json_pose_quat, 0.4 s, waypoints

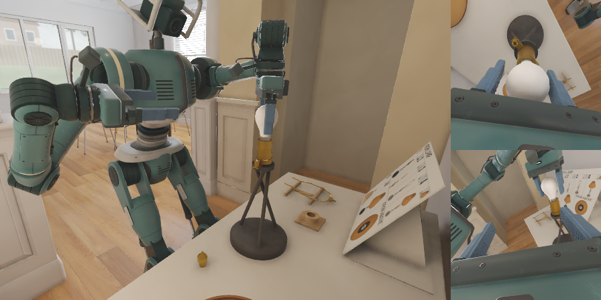R 364 -253 409, 25 97 -7, 94 -25 -21, 110. L 505 -43 348, -1 1 -100, -63 77 1, 68. Base. Camera 786 -557 473, -59 74 -31, 78 63 2
{"right": {"position": [0.364, -0.253, 0.409], "rotation": [0.473, -0.621, -0.387, -0.492], "gripper": 0.110}, "left": {"position": [0.505, -0.043, 0.348], "rotation": [0.004, 0.336, -0.942, -0.004], "gripper": 0.068}, "base": [0.000, 0.000, 0.000]}

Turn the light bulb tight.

{"left": {"position": [0.505, -0.043, 0.349], "rotation": [0.002, 0.701, -0.713, -0.002]}, "base": [-0.001, 0.000, 0.000]}
